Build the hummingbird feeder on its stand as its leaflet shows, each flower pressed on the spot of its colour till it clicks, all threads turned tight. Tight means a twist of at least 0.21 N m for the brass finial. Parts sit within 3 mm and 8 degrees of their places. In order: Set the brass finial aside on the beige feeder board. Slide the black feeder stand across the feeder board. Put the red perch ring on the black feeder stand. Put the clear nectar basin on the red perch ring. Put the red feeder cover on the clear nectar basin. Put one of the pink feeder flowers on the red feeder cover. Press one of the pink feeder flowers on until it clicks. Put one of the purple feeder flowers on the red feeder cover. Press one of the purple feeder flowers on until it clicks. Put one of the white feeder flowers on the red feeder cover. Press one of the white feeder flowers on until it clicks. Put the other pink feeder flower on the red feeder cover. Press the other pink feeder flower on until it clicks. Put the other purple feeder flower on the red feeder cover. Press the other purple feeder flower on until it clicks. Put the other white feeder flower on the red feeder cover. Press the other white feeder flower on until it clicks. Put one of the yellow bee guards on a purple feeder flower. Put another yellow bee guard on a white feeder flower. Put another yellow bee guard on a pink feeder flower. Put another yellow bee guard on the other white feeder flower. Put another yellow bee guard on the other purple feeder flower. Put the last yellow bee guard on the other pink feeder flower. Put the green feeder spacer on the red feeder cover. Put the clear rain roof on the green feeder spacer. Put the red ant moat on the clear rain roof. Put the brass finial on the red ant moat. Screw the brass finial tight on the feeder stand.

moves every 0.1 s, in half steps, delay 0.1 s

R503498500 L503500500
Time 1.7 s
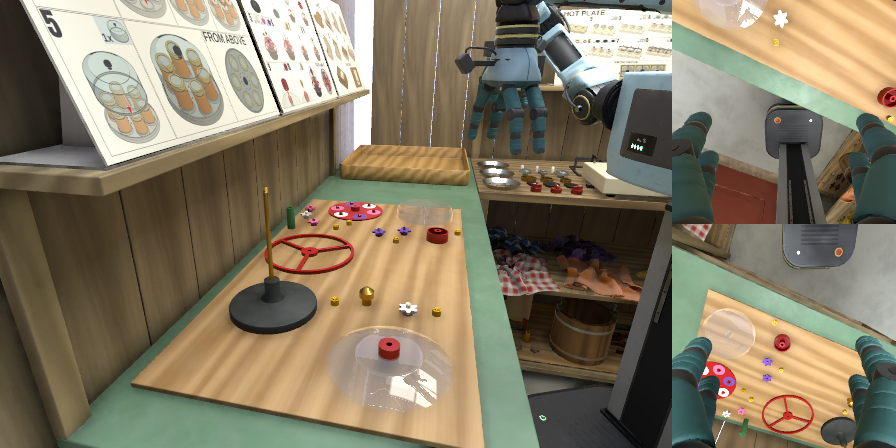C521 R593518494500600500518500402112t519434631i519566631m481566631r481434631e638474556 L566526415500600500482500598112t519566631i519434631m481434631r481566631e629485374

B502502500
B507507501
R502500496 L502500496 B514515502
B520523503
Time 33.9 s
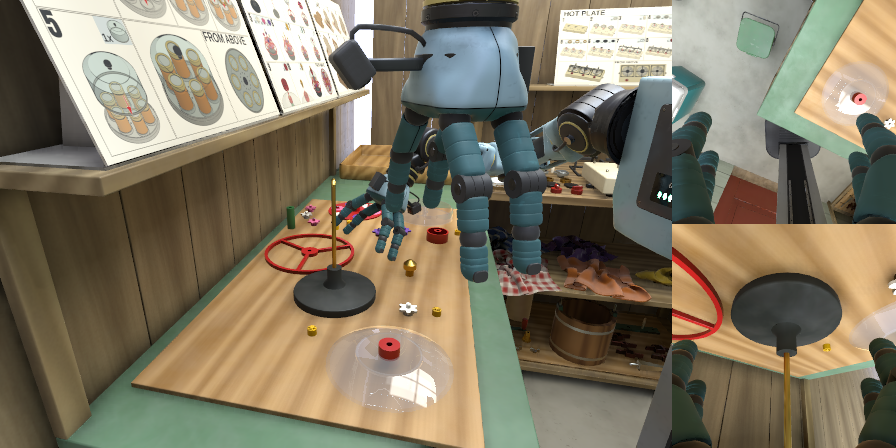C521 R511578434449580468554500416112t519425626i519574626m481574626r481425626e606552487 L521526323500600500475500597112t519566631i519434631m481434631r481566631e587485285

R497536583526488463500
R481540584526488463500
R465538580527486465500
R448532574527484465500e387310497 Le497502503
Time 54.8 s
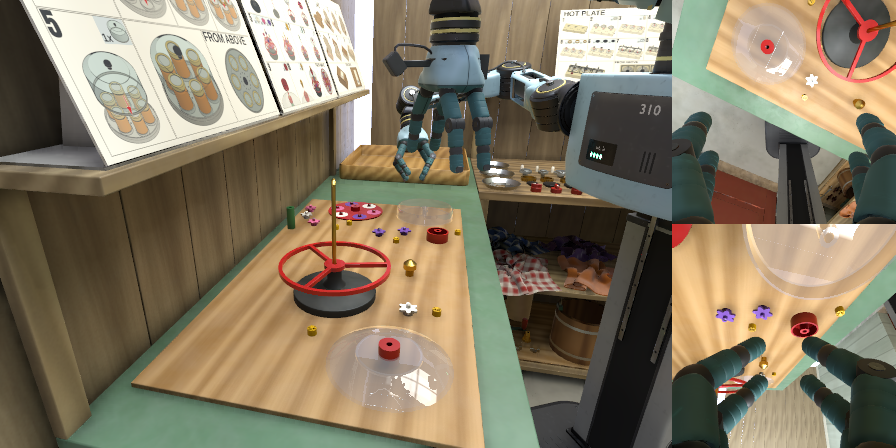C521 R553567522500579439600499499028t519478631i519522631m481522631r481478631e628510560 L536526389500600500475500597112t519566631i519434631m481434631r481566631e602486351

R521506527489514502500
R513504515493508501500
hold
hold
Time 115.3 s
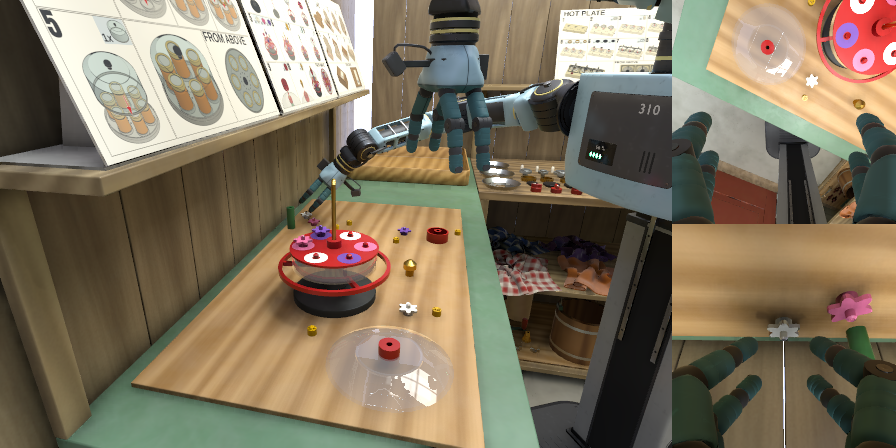C521 R480590532434574513481500402040t519472631i519528631m481528631r481472631e588533549 L536526389500600500475500597112t519566631i519434631m481434631r481566631e602485351

R501498499
hold
hold
R492510500
R483520502
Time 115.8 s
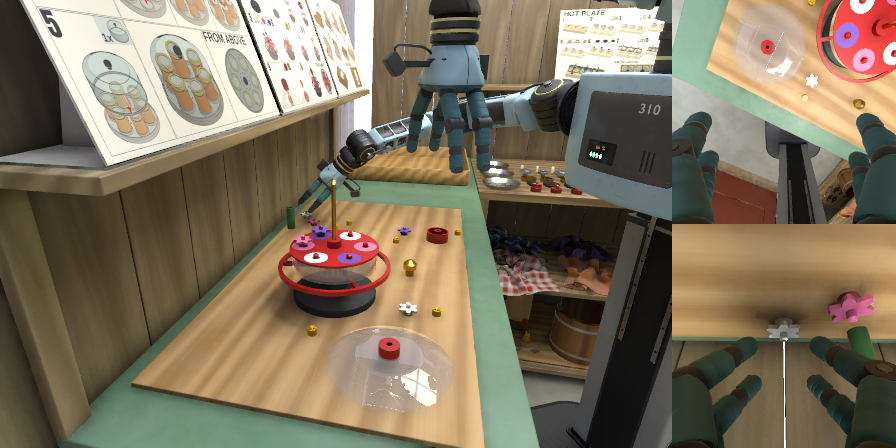C521 R480590532434574513481500402040t519472631i519528631m481528631r481472631e587533548 L536526389500600500475500597112t519566631i519434631m481434631r481566631e602485351

R479526503
R479524503
R484520503
R489514502
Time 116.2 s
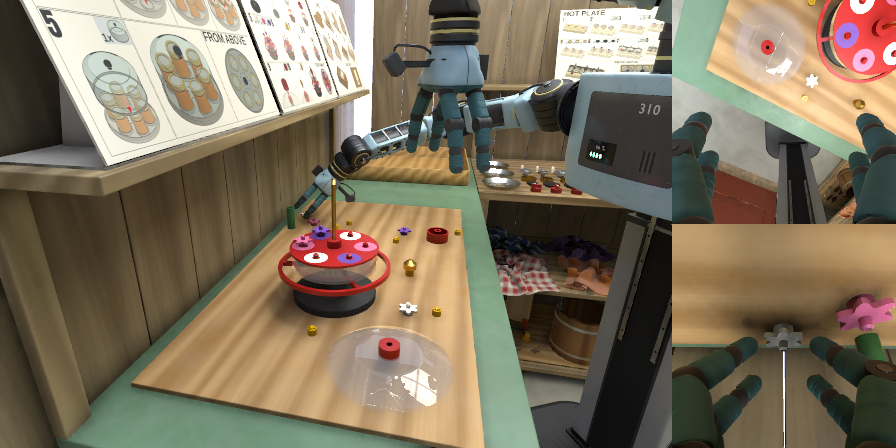C521 R476595533434574513481500402040t519472631i519528631m481528631r481472631e585535546 L536526389500600500475500597112t519566631i519434631m481434631r481566631e602485351

R493508501
hold
hold
hold
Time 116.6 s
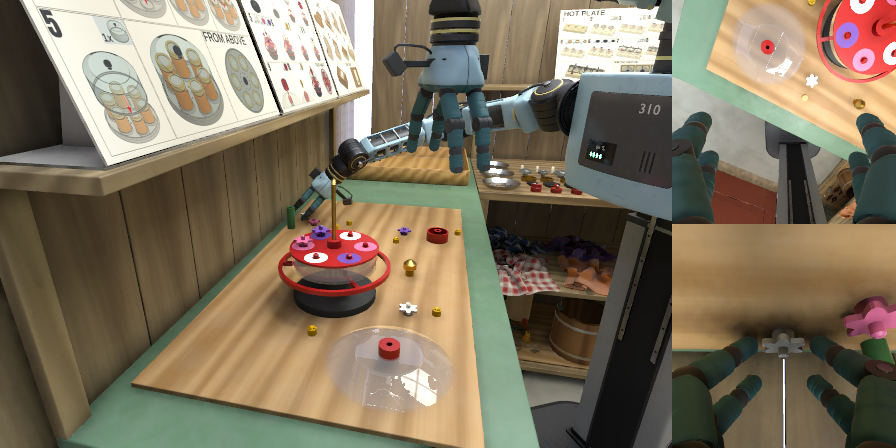C521 R474596533434574513481500402040t519472631i519528631m481528631r481472631e583537544 L536526389500600500475500597112t519566631i519434631m481434631r481566631e602485351

Rt500506500i500494500m500494500r500506500
Rt500512500i500488500m500488500r500512500
Rt500512500i500488500m500488500r500512500
Rt500502499i500497499m500498499r500503499
Rt500503498i500492497m500497498r500504498
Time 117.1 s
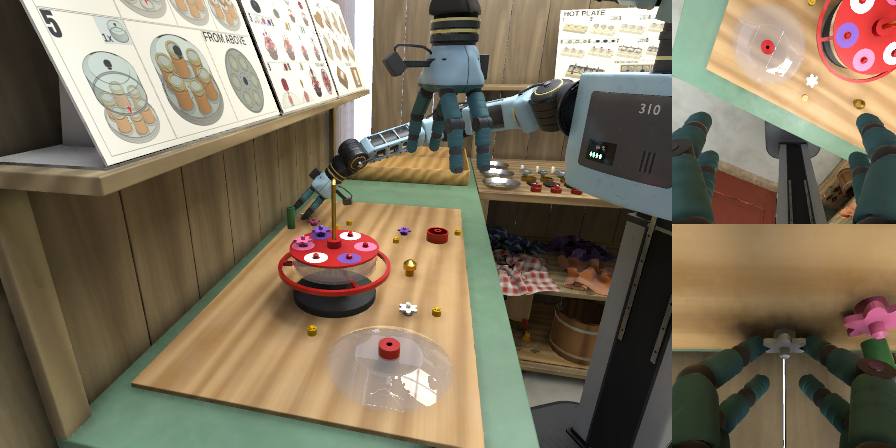C521 R474596533434574513481500402028t519479632i519523632m481519631r481481631e583537544 L536526389500600500475500597112t519566631i519434631m481434631r481566631e602485351

Rt500506497i500487495m500493497r500507496
Rt500508497i500486495m500491497r500509496
R503492500t500510497i500486495m500492497r500509497
R504486499i500486496r500505499
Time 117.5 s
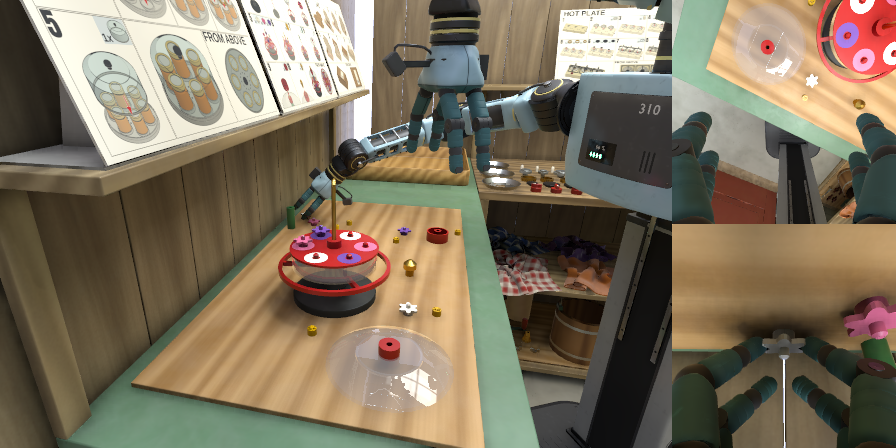C521 R474596533434574513481500402027t519479631i519522631m481513628r481488628e583537544 L536526389500600500475500597112t519566631i519434631m481434631r481566631e602485351

R501480499
R501474499m500499500
R501466499
R503464497
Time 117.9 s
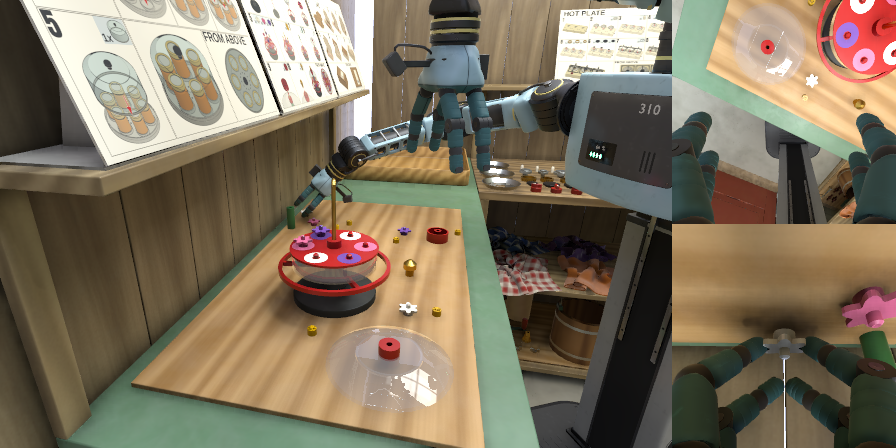C521 R474594533434574513481500402026t519479631i519522631m481509627r481492627e583536544 L536526389500600500475500597112t519566631i519434631m481434631r481566631e602485351

R503472497
hold
R503492500
hold
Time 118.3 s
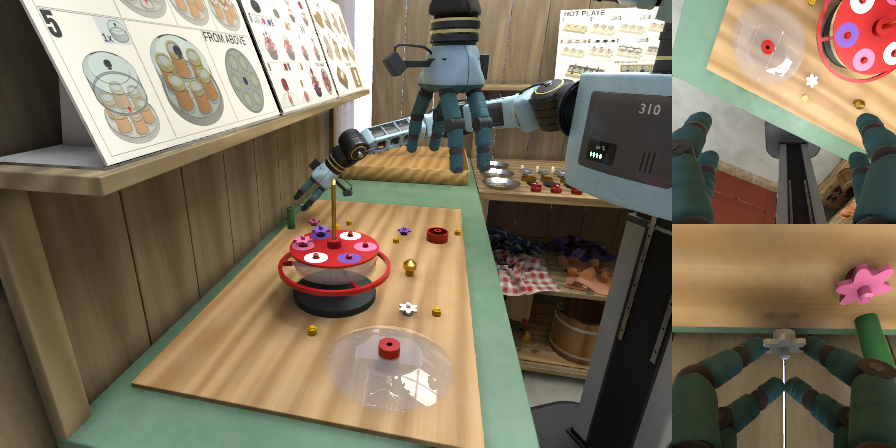C521 R474590533434574513481500402026t519479631i519522631m481509627r481493627e584535545 L536526389500600500475500597112t519566631i519434631m481434631r481566631e602485351

hold
hold
R506474489
R510452475500498500500
R518430446500496500500
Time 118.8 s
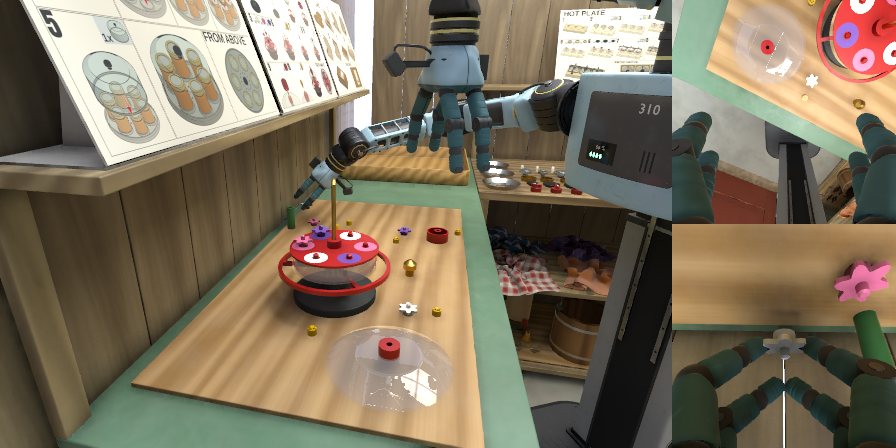C521 R474588533434574513481500402026t519479631i519522631m481509627r481493627e584534545 L536526389500600500475500597112t519566631i519434631m481434631r481566631e602485351

R527426419500494500500
R535428396500494500500
R539434384500494500500
R542444376500494500500
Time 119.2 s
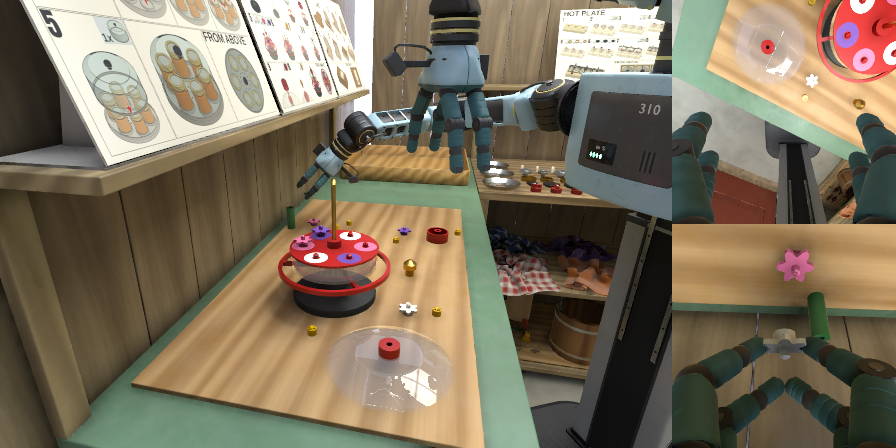C521 R479576519434574511484500401026t519479631i519522631m481509627r481493627e585532547 L536526389500600500475500597112t519566631i519434631m481434631r481566631e602485351

R542450373500494500500e473498479
R542456371499494499500e466502471
R544460369499494499500e459502464
R544464366499494499500e456506457
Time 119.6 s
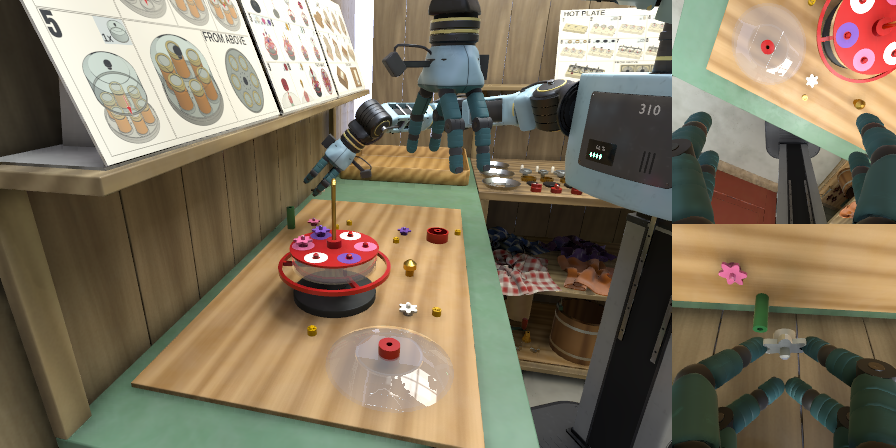C521 R485568499433574509487500401026t519479631i519522631m481509627r481493627e581531544 L536526389500600500475500597112t519566631i519434631m481434631r481566631e602486351

R544468366500494500500e453506451
R544472366500494500500
R545478365499494501500
R545482365499494501500
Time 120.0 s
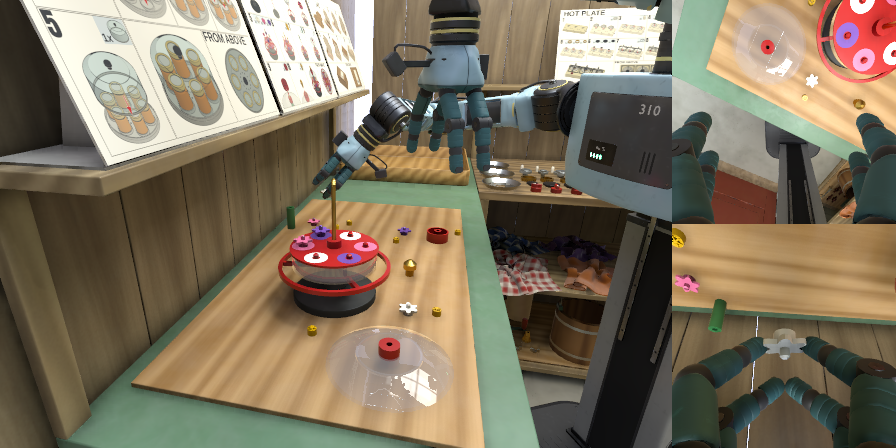C521 R492563477433574506490500401026t519479631i519522631m481509627r481493627e574532536 L536526389500600500475500597112t519566631i519434631m481434631r481566631e602486351

R545486365499494501500
R543490365500494500500
R541498366500492500500
R535508380e465508413
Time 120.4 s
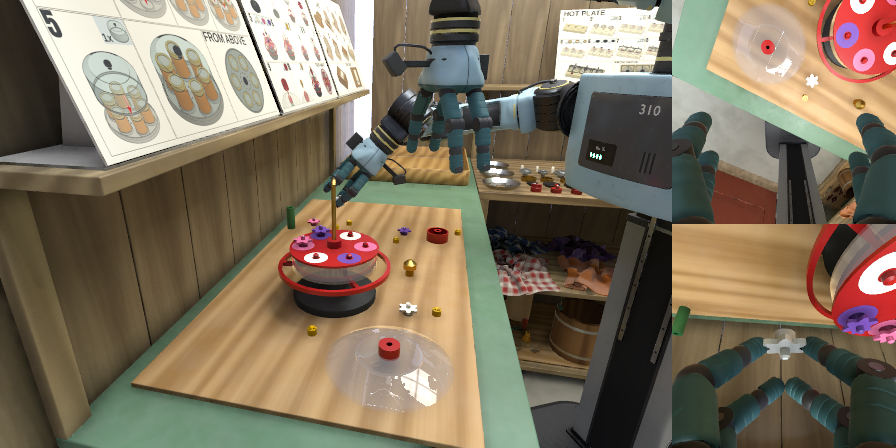C521 R498561457433574504493499400026t519479631i519522631m481509627r481493627e566535524 L536526389500600500475500597112t519566631i519434631m481434631r481566631e602486351

R527518398499494501500e474508424
R515526427
R505530455500496500500
R501522480
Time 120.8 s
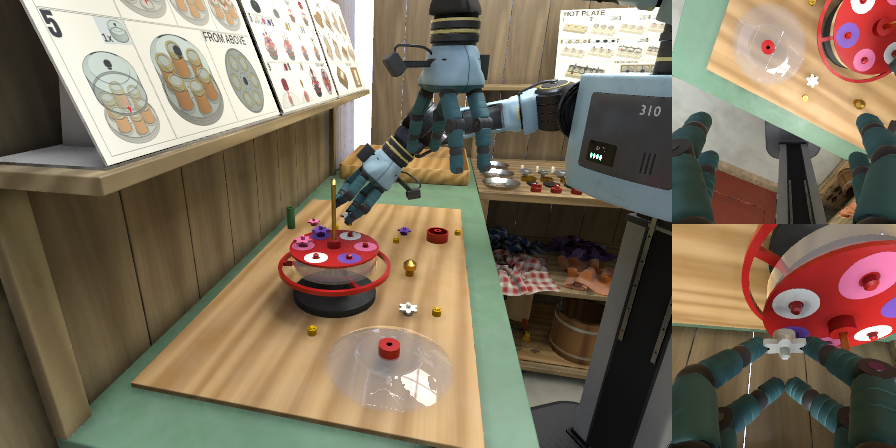C521 R503564438433574502496499400026t519479631i519522631m481509627r481493627e561536510 L536526389500600500475500597112t519566631i519434631m481434631r481566631e602486351

hold
R501502499
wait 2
R503506500
R504514499497502500500
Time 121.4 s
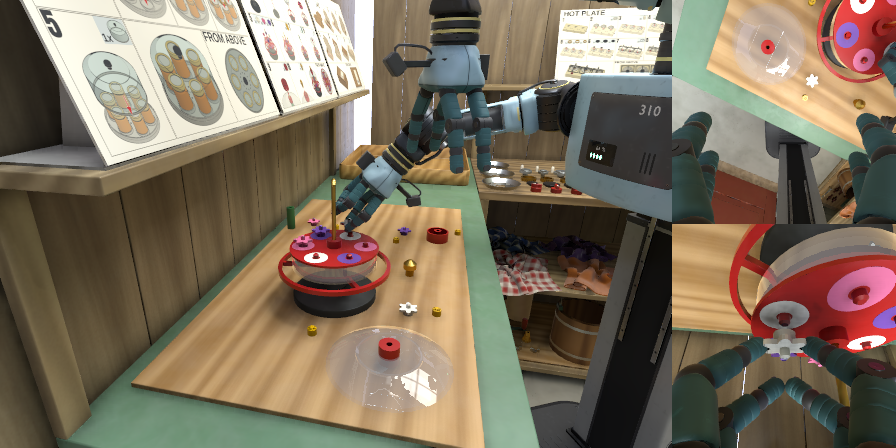C521 R502567436433574502497499400026t519479631i519522631m481509627r481493627e560537508 L536526389500600500475500597112t519566631i519434631m481434631r481566631e602486351

R504518499
R503518500
R503514500500500500500
Rt500506499i500488497
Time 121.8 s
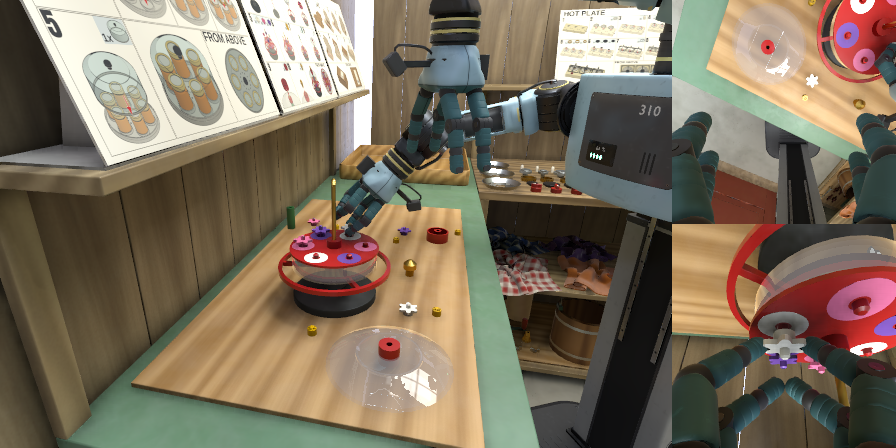C521 R503569436433574501496498400026t519479631i519522631m481509627r481493627e561539508 L536526389500600500475500597112t519566631i519434631m481434631r481566631e602486351

Rt500502500i500496499
Rt500499500i500501500m500501500r500499500
Rt500497499i500504500m500503500r500497500
Rt500495500i500505500m500506501r500494501
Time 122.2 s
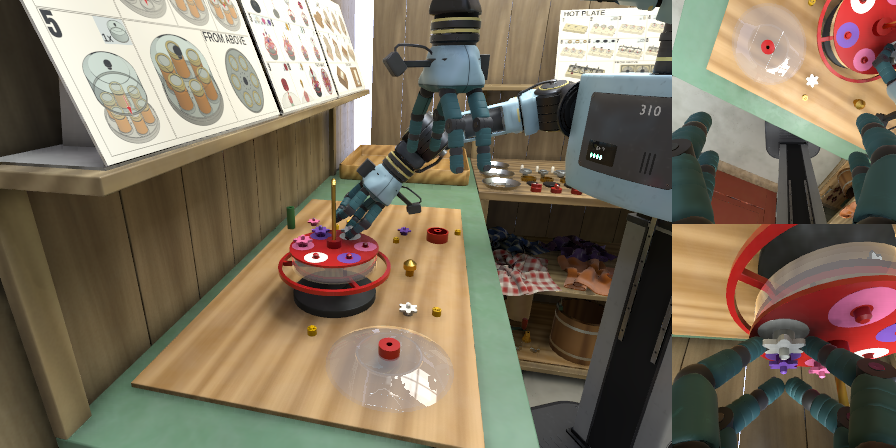C521 R503570436433574501496498400028t519478631i519523631m481509627r481493627e561539508 L536526389500600500475500597112t519566631i519434631m481434631r481566631e602486351

Rt500493500i500506500m500513503r500486503
Rt500497500i500502500m500513503r500485503
Rm500511503r500488503
R503494500t500501500m500507501r500492501
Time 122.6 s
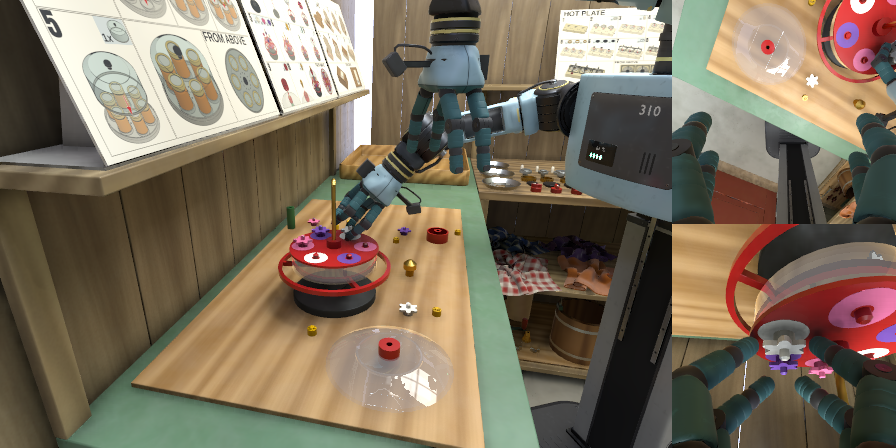C521 R503571436433574501496498400040t519472631i519528631m481519629r481481629e561539508 L536526389500600500475500597112t519566631i519434631m481434631r481566631e602486351

R503482500m500504501
R503470500m500503501
R503474500
R501484501m500501500
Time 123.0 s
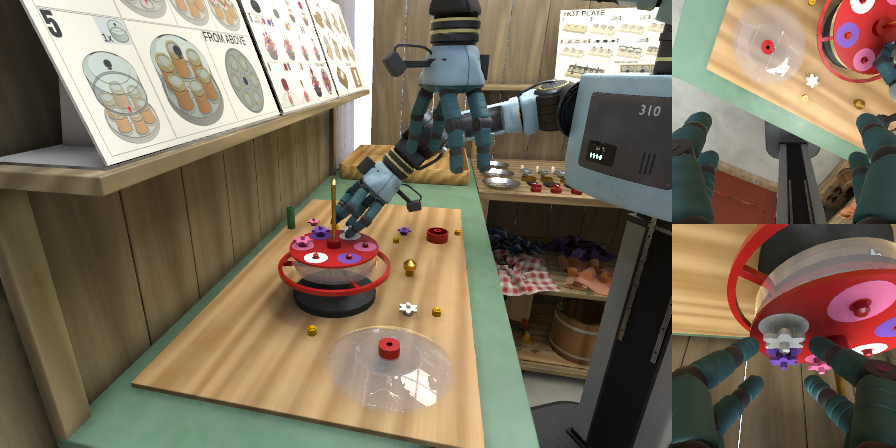C521 R503569436433574501496498400039t519473631i519528631m481525631r481474631e561538508 L536526389500600500475500597112t519566631i519434631m481434631r481566631e602486351

hold
hold
hold
hold
Rt500511500i500488500m500488500r500511500
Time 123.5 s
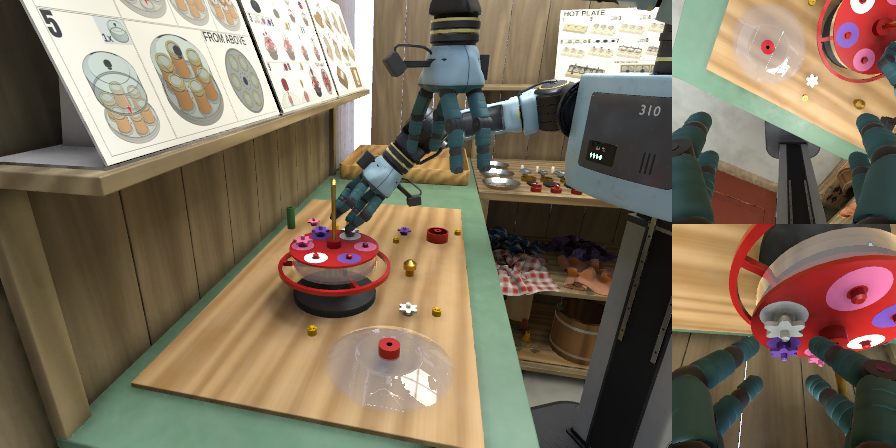C521 R503567436433574501496498400038t519473631i519528631m481527631r481473631e560538508 L536526389500600500475500597112t519566631i519434631m481434631r481566631e602486351

hold
Rt500512500i500487500m500488500r500511500
Rt500504499i500493498m500494498r500505499
Rt500514494i500478490m500479490r500521491
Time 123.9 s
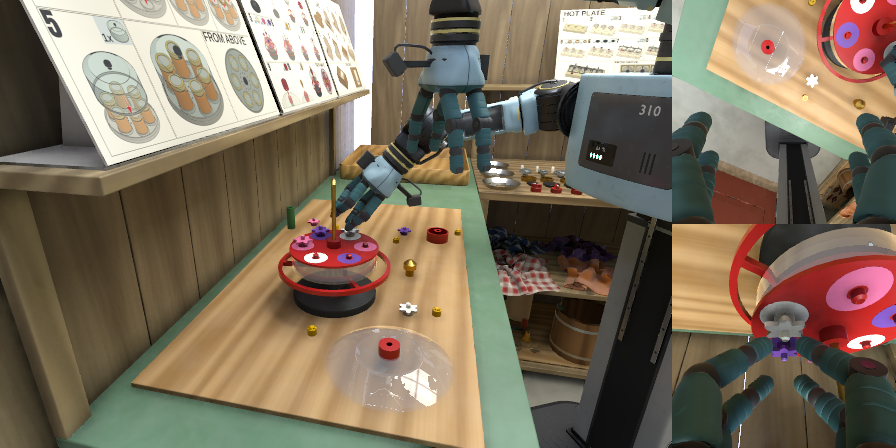C521 R503567436433574501496498400014t519485631i519515631m481515631r481484631e560538508 L536526389500600500475500597112t519566631i519434631m481434631r481566631e602486351

Rt500504498i500492497m500493497r500506498
Rt500513494i500480489m500480490r500520490
Rt500495503i500505503m500505503r500496503
Rt500496502i500504503m500504503r500497502
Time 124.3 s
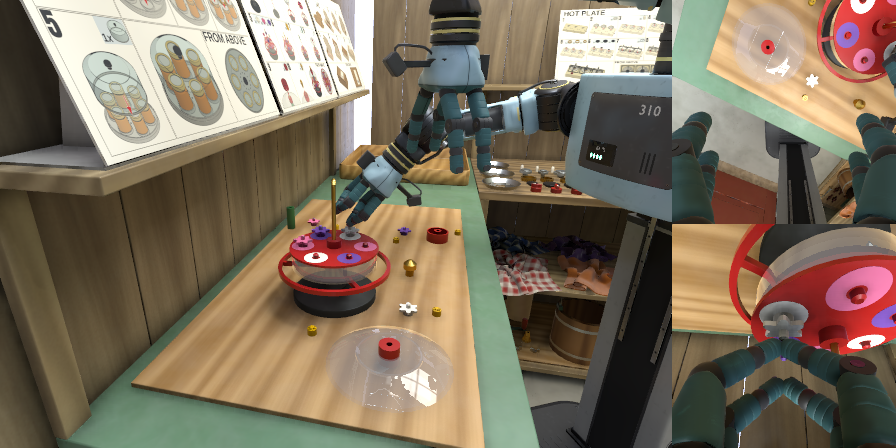C521 R503567436433574501496498400000t519492628i519504626m481505627r481494627e560538508 L536526389500600500475500597112t519566631i519434631m481434631r481566631e602486351

Rt500495503i500506504m500506504r500495503
R501502499t500503499i500496499m500495499r500506498
R503510497503500500500t500503499i500496498m500496498r500505498
R503518497t500499501i500506502m500504501r500497502
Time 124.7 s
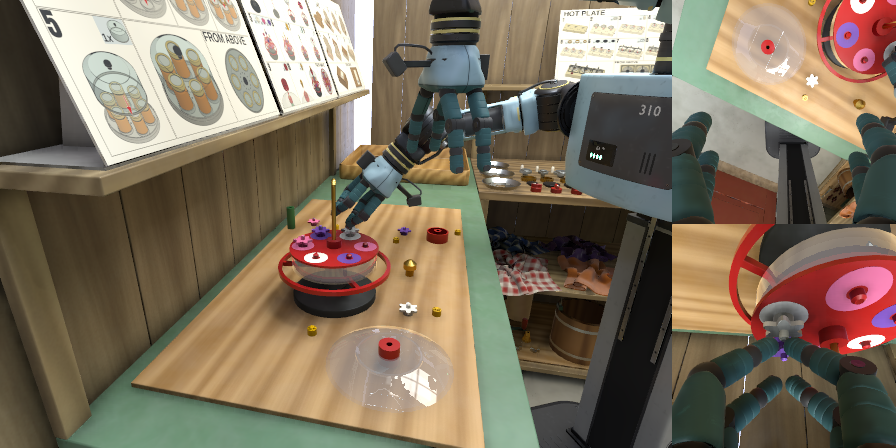C521 R503567436433574501496498400001t519489630i519507629m481507629r481492629e560538508 L536526389500600500475500597112t519566631i519434631m481434631r481566631e602486351

R504522499503500500500i500509503
R504522499t500497502i500510503r500495502
Rt500497502i500509503
Ri500509503
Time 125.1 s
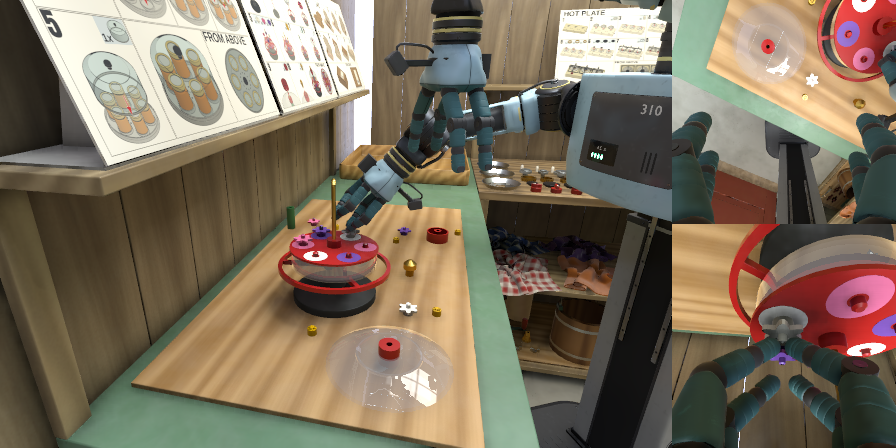C521 R503568436432574502496500400003t518490630i519509629m481512631r481489631e560538508 L537526389500600500475500597112t519566631i519434631m481434631r481566631e602486351

R500518500t501496502i500510504
hold
Rt501495502i500511504
R500514500i500512505
R503496500t501494502i500513505
R503476503t501487502i500520504m500506500r500494500
R502456511500496500500t501476500i500532502m500516500r500484500
